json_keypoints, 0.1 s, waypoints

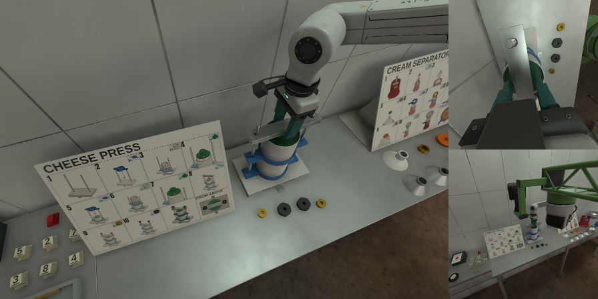R 788 -110 240, 1 0 -100, -100 1 -1, 50. Base. Camera 508 169 667, 52 -20 -83, -36 -93 0
{"arm": {"points": [787.8, -109.9, 360.4, 823.3, -110.0, 240.6, 753.7, -109.6, 240.3]}, "base": [0.0, 0.0, 0.000]}

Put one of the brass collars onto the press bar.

{"arm": {"points": [787.3, -109.9, 380.4, 823.3, -109.8, 260.8, 753.6, -109.8, 260.1]}, "base": [0.1, -0.2, 0.000]}
